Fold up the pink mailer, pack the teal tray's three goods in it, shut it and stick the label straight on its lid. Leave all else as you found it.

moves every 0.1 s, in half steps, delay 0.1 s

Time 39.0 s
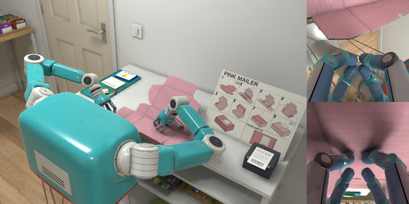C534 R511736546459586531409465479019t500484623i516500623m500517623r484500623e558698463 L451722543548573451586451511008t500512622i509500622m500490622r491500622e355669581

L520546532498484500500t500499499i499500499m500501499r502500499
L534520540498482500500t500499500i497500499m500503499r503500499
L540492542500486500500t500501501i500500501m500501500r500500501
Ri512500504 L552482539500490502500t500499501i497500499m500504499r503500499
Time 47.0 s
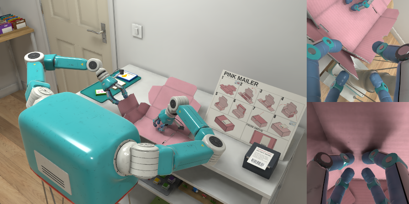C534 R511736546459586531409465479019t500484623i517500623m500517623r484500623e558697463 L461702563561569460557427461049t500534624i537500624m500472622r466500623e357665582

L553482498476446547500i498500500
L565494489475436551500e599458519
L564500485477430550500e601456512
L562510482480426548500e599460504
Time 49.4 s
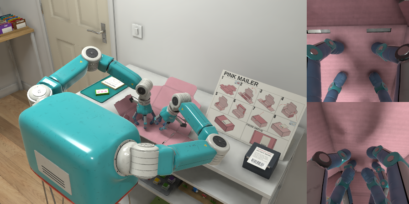C534 R513728540458586531410467470023t500479625i524500627m500516623r484500623e562694458 L493736555500600500490500600053t500533623i534500623m500467623r467500623e428655573

R507456431545426483500t500506499i491500497m500497500r503500500
R506458429545424483500t500506497i489500495m500492497r508500497 Lm500499500
R506462427547424483500t500502500i498500500m500499501r501500501
R502476418547426483500t500503498i496500498m500496498r504500498
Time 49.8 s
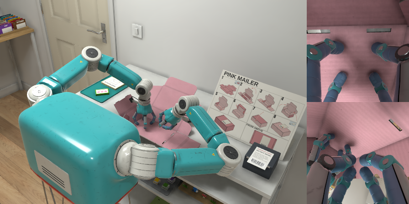C534 R514718525451580534438496421010t500488623i511500622m500512622r488500622e568693443 L493736555500600500490500600053t500533623i534500623m500467623r467500623e428655573

R493496407545432483500t500507496i490500494m500490494r510500494
R485518399544440486500t500501500i499500500m500498500r501500500
R479536400540450487500t500504498i493500496m500492496r507500496 Li499500500
R486552419532464489500t500496502i504500502m500503502r496500502
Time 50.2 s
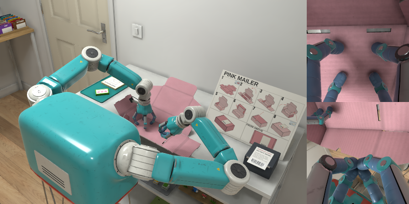C534 R513716505442574534486532406003t500491621i507500620m500508621r493500620e570695422 L493736555500600500490500600053t500533623i534500623m500467623r467500623e428655573

R498562445525478492500t500500501i499500500m500499499r501500500 Lt500501500
R513558485513496495500t500500502i502500503m500501502r498500503 Lr499500501
R527544520504510499500t500505498i493500497m500492497r507500497
R532516542500516500500t500501500i501500501m500500501r499500501 L498512498
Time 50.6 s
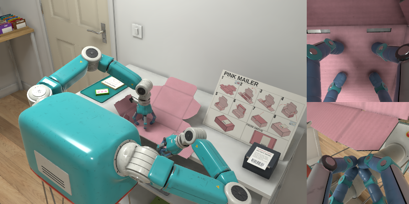C534 R512729493441571538504550413005t500490623i508500622m500509622r491500622e566700405 L493736555500600501490499600053t500533623i534500623m500467623r467500623e428655573

R534490552500516500500t500499501r499500501 Lt500501501
R525480558 Li499500501
R514480560500504500500t500499501
R494484557
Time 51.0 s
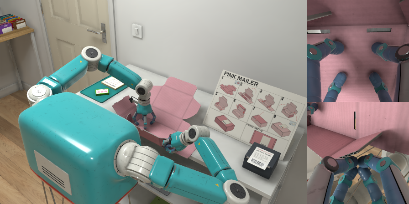C534 R519729504445571544495550414004t500491623i509500623m500509623r491500623e567702412 L493736555500600500490500599053t500533623i533500623m500467623r467500623e428655573

R477490550 Lr499500501
R465492545t500498501
R472492541
R521492530500508502500t500500499
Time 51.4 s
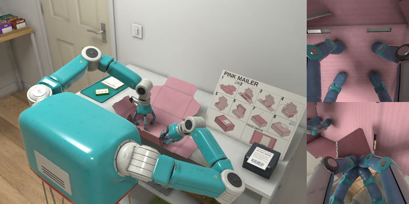C534 R515727515445571545495550414005t500490623i509500623m500509623r492500623e567704425 L493736555500600500490500599054t500533623i533500623m500466623r467500623e428655573

R575490524503514503500t500501499 L498514498498500500500
R605488521505518505500r499500500
R614488523505520505500
R616488523505520505500
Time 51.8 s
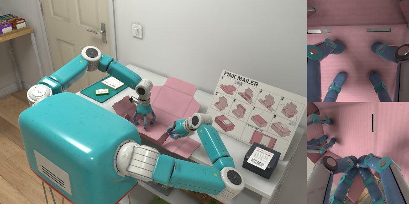C534 R528725521448569551486552416005t500490623i509500623m500509623r491500623e567703425 L493736555500600501490499599054t500533623i533500623m500466623r467500623e428655573

R610492524505518505500
R597514531507516505500
R577538540510514506500
R543550546508510506500
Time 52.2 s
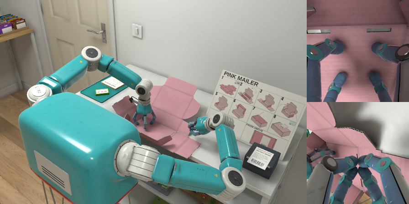C534 R552725528453564561472555421005t500491623i509500623m500509623r491500623e567703425 L493736555500600500490500599054t500533623i533500623m500466623r467500623e428655573

R513550546507506505500
R477532542 Lr498500501
R452508531
R446482506497502497500
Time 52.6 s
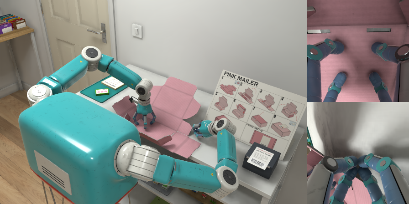C534 R556735537453559566466557425005t500491623i509500623m500509623r493500622e564709433 L493736555500600500490500599054t500533623i533500623m500466623r467500623e428655573

R441468485493500495500t500501500r490500506
R436464480493502495500r485500509
R431472485491504496500r482500511e505490493 Li497500500
R435480504491508496500r480500511e501494514 L499512496r496500502
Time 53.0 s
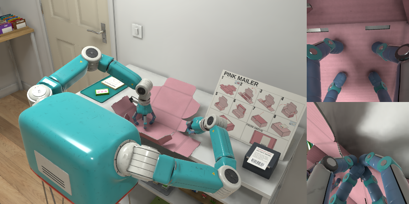C534 R545729535457563565467556424007t500490623i511500624m500510623r501500617e566706430 L492736555499600501489499599054t500534623i535500623m500466623r468500623e428655573

R443484521493510495500r485500507
R449490528493508495500r491500503
R457490526493506495500t500498500i502500500m500502500r493500501 Li496500500r495500501
R479480505495502497500r496500499
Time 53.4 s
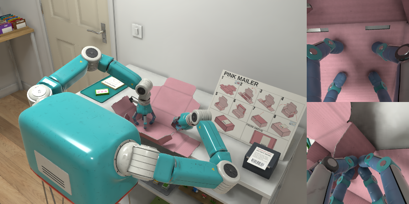C534 R533726539463568563464552423005t500491623i510500623m500510623r484500627e565704436 L492736555500600501489499599054t500534623i534500623m500466623r468500623e428654573

R500470482498494498500t500496500i504500500m500504500r496500498 Lr494500501
R511464467498490500500r499500498
R510462463500488500500t500495500i504500500m500504500r502500498 Li496500500
R509466459503486495500t500495500i504500500m500504500r503500498
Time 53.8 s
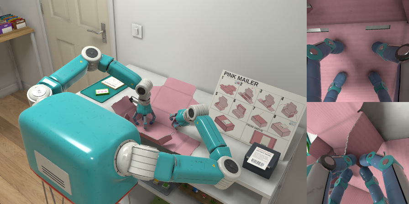C534 R531721536463570561466551421012t500487623i513500623m500513623r480500625e567701436 L492736555500600501490499599054t500534623i534500623m500466623r468500623e428654573

R508478455505484493500t500496500i505500500m500505500r501500498 Lr494500501
R504490448510480490500t500496500i505500500m500505500r499500499
R503502442517478486500t500496500i505500500m500505500r497500500
R500514436521476483500t500496500i505500500m500505500r496500500 Lt500499499
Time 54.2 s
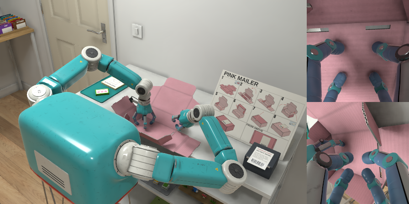C534 R532716526459570559480556420022t500482623i518500623m500518623r482500623e569698427 L492736555500600501490499599054t500534623i533500623m500466623r467500623e428654573

R497518433523474483500t500496500i504500500m500504500r496500500
R497520431524474480500t500496500i505500500m500505500r495500500 Lt500499500
R497522431524476480500t500496500m500504500r495500500 Li498500500
R497522433524476480500t500496500i505500500m500505500r495500500
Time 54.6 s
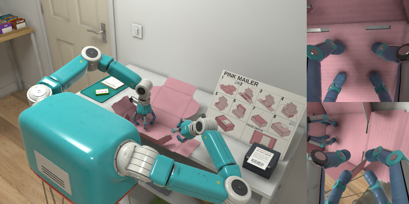C534 R532719511457565563503570429032t500477623i523500623m500523623r477500623e567699409 L492736555500600500490500599053t500533623i533500623m500466623r466500623e428655573

R499520433524474480500t500496500i504500500m500504500r496500500
R498524437523474483500t500495500i505500500m500505500r495500500 Lr496500502
R498526445519478483500
R499516467512488489500 Li499500500
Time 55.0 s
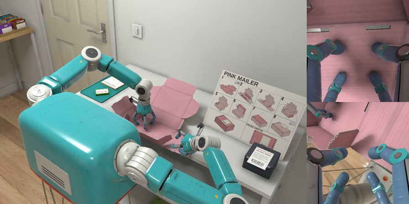C534 R531724497454560566526580446043t500472623i528500623m500528623r472500623e562698390 L492736555500600500490500599053t500533623i533500623m500466623r466500623e428655573

hold
hold
hold
hold
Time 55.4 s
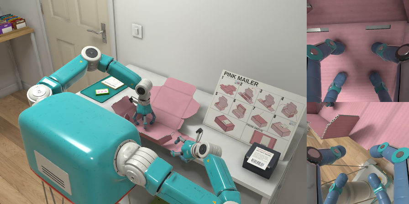C534 R531727493453558566532581452047t500469623i530500623m500530623r470500623e560698385 L492736555500600500490500599053t500533623i533500623m500466623r467500623e428655573

hold
R502500502 Lt500501501
Li500500501
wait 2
Lt500501500
hold
R502512500502498500500t500497500i503500500m500503500r497500500
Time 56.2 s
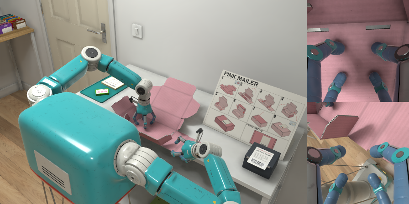C534 R531727493453558566532581451047t500469623i530500623m500530623r470500623e560699386 L492736555500600501489499599053t500533623i533500623m500466623r467500623e428654573

R501538496503496497500
R502548502t500497500i504500500m500504500r497500500 Li501500500
R509538514r498500500
R518522525
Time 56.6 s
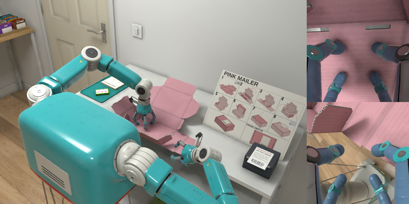C534 R531734493452558566534582453053t500467623i533500623m500533623r467500623e558703385 L493736555500600500489500599053t500533623i533500623m500466623r467500623e428655573

R523508530
R520490526
R513470513500498500500
R500446508500492500500
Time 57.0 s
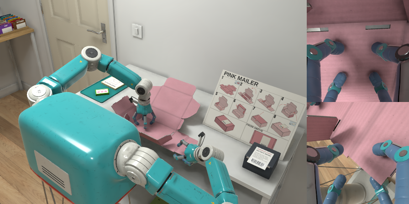C534 R535736498452558566534582453055t500466623i535500623m500535623r466500623e559706391 L493736555500600500489500599054t500533623i533500623m500466623r467500623e428654573

R487426515498480498500 Li501500501
R473416527497474497500
R457418538497480497500m500498500 Lr495500501
R445428547495490497500
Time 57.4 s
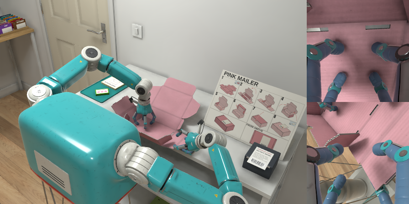C534 R533721502445559559541581457057t500466623i535500623m500537623r466500623e564701399 L493736555500600500489500599054t500533623i533500623m500466623r467500623e428655573

R435440556495496497500m500497500
R428456562495498495500m500496500
R426476564494500493500
R434496562495500495500
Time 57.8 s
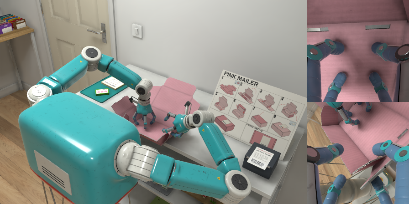C534 R519709513444563554546577456057t500466623i534500623m500536623r466500623e569697420 L493736555500600500489500599054t500533623i533500623m500466623r467500623e428655573

R448510559495500497500m500495500
R466516547498502498500m500493500 Lr495500501
R484514528i505500501m500489499
R502506508m500486499
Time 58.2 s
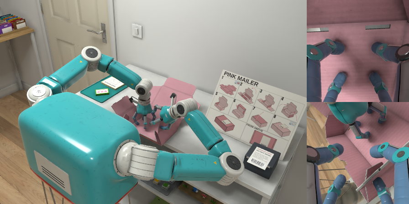C534 R507709524447568551550573454063t500466623i530500622m500543624r466500623e568696438 L493736555500600500490500599054t500533623i533500623m500466623r467500623e428655573

R518498490i507500502m500484499 Li502500501
R536494467i508500501m500483498
R555492446i508500501m500483497
R566494438m500484497 Lt500501501
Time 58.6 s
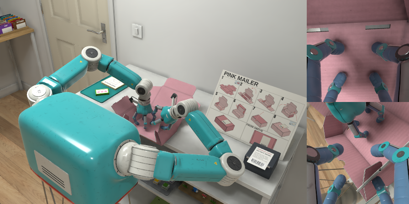C534 R510708522448568551550573454059t500466623i533500623m500539624r466500623e569696434 L493736555500600500490500599054t500533623i533500623m500466623r466500623e428655573

R569498441 Lr495500502
R564482447498500500500
R559454452495500497500i499500500m500496499
R542450468i497500499m500506501
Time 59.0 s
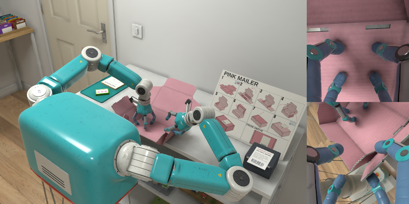C534 R524706509447568551549574453046t500466623i538500624m500525622r466500623e570692415 L493736555500600501490499599054t500533623i533500623m500466623r467500623e428654573

R519474485498500498500i496500499m500509501
R503494497m500509501
Li503500501r495500501
Lt500501500
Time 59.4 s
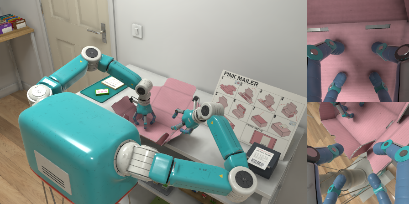C534 R530700504448569550550572452052t500466623i535500623m500531623r466500623e571687411 L493736555500600501490499599054t500533623i533500623m500466623r467500623e428654573

R504498507488512503500t500502500i497500500m500497500r503500500
R507498521469530509500t500506499i492500498m500491498r509500498
R510498533452544515500t500501500i499500500m500499500r502500500
R511498541442552517500t500508498i489500497m500490497r511500497
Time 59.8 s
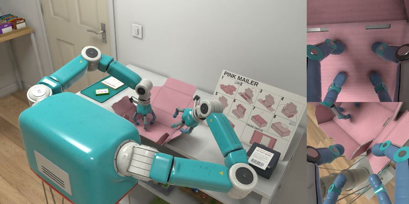C534 R531700506451573547542567439049t500468623i532500623m500530622r469500623e572685415 L493736555500600500490500599054t500533623i533500623m500466623r466500623e428655573

R514498542438558516500t500502500i499500501m500500501r501500501
R514498542438560516500t500505499i494500499m500494499r506500499
R514500542438560518500t500510497i486500495m500485495r515500495
R514502542438558516500t500500501i499500500m500499500r502500500
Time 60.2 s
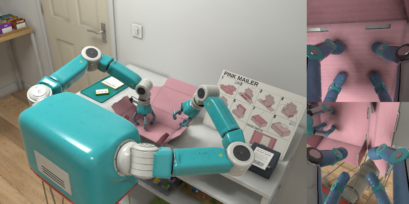C534 R534700515458586530502533406039t500473622i527500622m500526622r474500622e572677433 L493736555500600500490500599054t500533623i533500623m500466623r466500623e428655573

R515508546441558513500t500506499i491500498m500492498r509500497
R514516550443558509500t500498502i505500503m500506503r494500503
R517528556443560503500t500501500i500500501m500500501r500500501
R518538560448558496500t500507498i491500497m500491497r509500497
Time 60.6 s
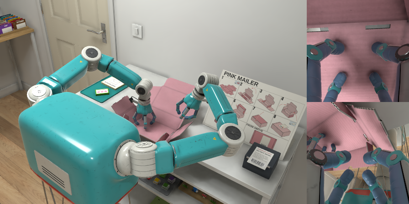C534 R537703525457590507458487410026t500479622i519500620m500518620r483500620e568672452 L493736555500600500490500599054t500533623i533500623m500466623r467500623e428655573

R518546560451554493500t500499500i502500501m500502501r498500501 Li504500501
R515548556455550494500t500506498i492500497m500492497r508500497 Lr496500501
R511548549462542494500t500498502i504500503m500505503r495500503
R498550527476526495500t500504499i494500498m500495498r506500498
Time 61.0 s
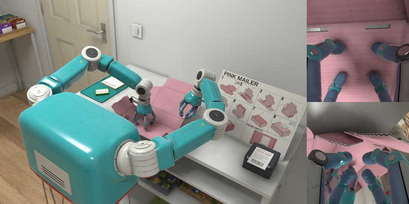C534 R541713537459591489426460446022t500481621i517500621m500517620r484500621e557671472 L493736555500600500490500599054t500533623i533500623m500466623r467500623e428655573

R487550505489512496500t500496502i505500503m500505503r495500503
R484550493498506498500t500504499i494500498m500494498r505500498
R482540494t500501501i503500502m500500502r500500502
R489522496i504500502m500499502
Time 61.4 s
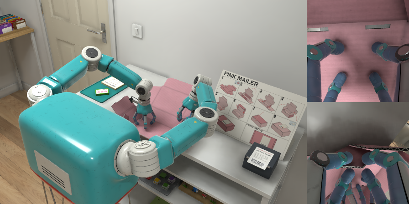C534 R539724540460590483419456461021t500481622i516500622m500516621r485500621e552676477 L493736555500600500490500599054t500533623i533500623m500466623r467500623e428655573

Rt500502501i505500502m500500502r501500502
Rt500503501m500497501r503500501
Rt500503501m500495500r504500500
Rt500504500m500495500r505500500
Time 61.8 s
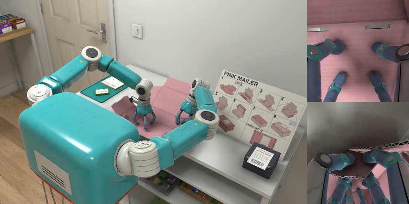C534 R537727540460590484419457461016t500485623i519500623m500514623r487500623e553677476 L493736555500600500490500599054t500533623i533500623m500466623r467500623e428655573

Rt500505500m500495500r505500500
Rt500505500m500495500r505500500
Rt500502500m500495500r506500500
Rt500499499m500494499r500500499
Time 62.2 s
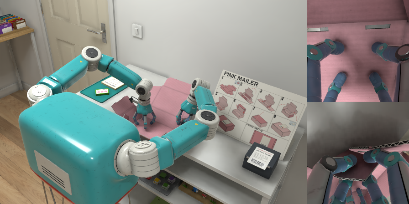C534 R537727540460590484419457461007t500489624i520500623m500509624r491500624e553677476 L493736555500600500490500599054t500533623i533500623m500466623r467500623e428655573

Rt500508496i491500496m500490494r511500494
Rt500519489i476500487m500476482r525500482 Li504500502r496500502
Rt500527481i466500475m500467468r535500468
Rt500527479i472500478m500465465r536500465
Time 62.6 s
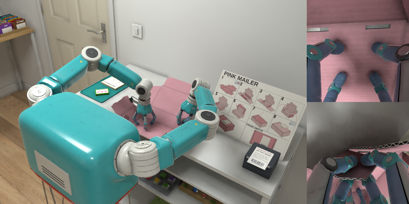C534 R537727540460590484419457461002t500491623i512500620m500506623r493500623e553677476 L493736555500600500490500599054t500533623i533500623m500466623r467500623e428655573

Rt500525480i474500480m500466466 Lt500500501
hold
R500496500498502498500 Li504500501r495500501
R494498501494510491500
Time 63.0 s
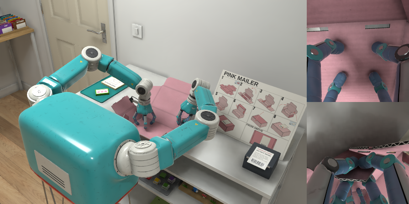C534 R537727540460590484419457461000t500492622i510500619m500506623r494500623e553678476 L493735555500600500490500599054t500534624i533500624m500466623r467500624e428655573

R488498503490520484500
R486500501489524480500
R484502504489522480500
R484504504487524480500
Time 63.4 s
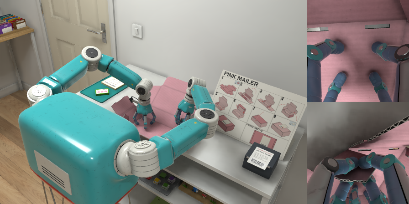C534 R535727540467593483411463474000t500492622i510500619m500506623r494500623e552676477 L493735555500600501490499599054t500534624i533500623m500466623r467500623e428654573

R484506504488524482500 Lt500500499
R484508502490524482500t499524482i475500481m499466466
R484508502489524480500
R484510504487524480500m499466466 Li504500501r495500501
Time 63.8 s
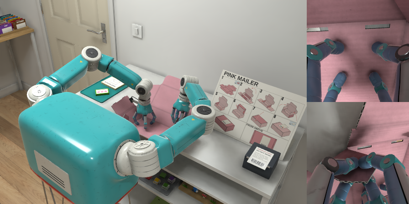C534 R532727541477595480403476493000t500493622i510500619m500506622r494500623e550673480 L493736555500600500490500599054t500534623i533500623m500466623r467500623e428655573

R484510504488524482500t499523482m499466466
R486510501488524482500t499523482m498465465
R484510500488524482500t499523482m498465465
R484510500488524482500t499523482m498465465
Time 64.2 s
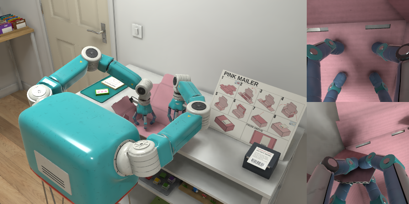C534 R529727542488596475401491512000t500493622i510500619m500506623r494500622e545671484 L493736555500600500490500599054t500534623i533500623m500466623r466500623e428655573

R484508500488524484500t499523483i476501481m498465465r535501465 Lt500500501
R484508500488522484500t499523483i476501481m498465465
R483508498493520485500t499523483i476501481m498465465
R482510494507512484500t499523483i476501481m498465465
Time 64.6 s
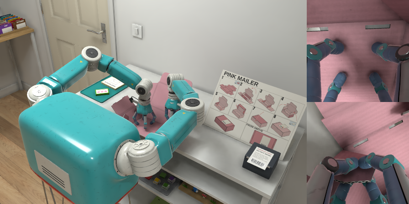C534 R527728542497595469405506529000t500493622i510500620m500506623r494500622e540670488 L493736555500600500490500599054t500533623i534500623m500466623r466500623e428655573

R482512486520504481500t499523482i476501481m498465464
R483516481527500482500t499523483i476501482m498465465r535501465
R483520481529498481500t499523482i476501481m497465464 Lr496500501
R484524483527498482500t499523483i476501482m497465465r535501465
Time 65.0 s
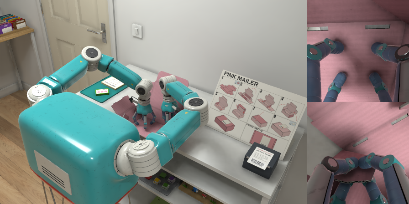C534 R525729541510598482408516537000t500492622i510500620m500506623r494500622e545668484 L493736555500600501490499599053t500533623i534500623m500466623r466500623e428655573

R486528485525498482500t499523483i476501482m497465464r535501465e520510481
R489530486525498484500t499523483i476501482m497465464r535501465
R489532486522498487500t500525480i474500477m500466466r534500467
R492528492511498493500 Li503500501
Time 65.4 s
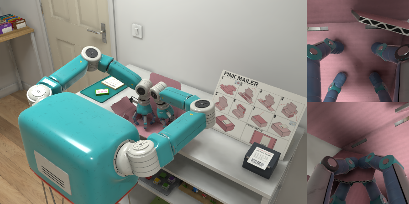C534 R523731538526596503412523541000t500492622i509500620m500506623r494500622e550666479 L493736555500600501490499599053t500533623i534500623m500466623r466500623e428655573

hold
hold
L497476495
L494438493
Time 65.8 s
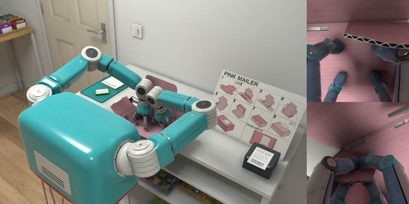C534 R522732537531595510413524543000t500492622i509500619m500506623r494500622e551666478 L493736555500600501490499599053t500533623i534500623m500466623r466500623e428655573

L493410495498502498500i499500500r501500500
L483402498497506497500t500502499i500500499m500498500r501500499
L458406503493520489500
L428412510489536480500t500504500i502500500m500496500r498500500
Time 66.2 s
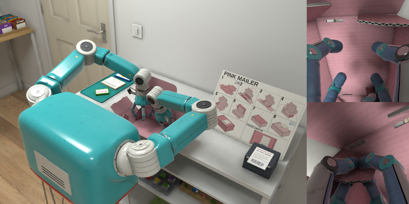C534 R522732537531595510413524543000t500492622i509500619m500506623r494500622e551666478 L490719553501600499492501600055t500534623i536500624m500466623r464500624e423645574

L411424514488546474500i503500500
L407432517489550470500t500504500i504500500m500495500r496500500
L414454520491550469500t500504500i504500500m500496500r496500500
L419472525492548467500i503500500m500496500
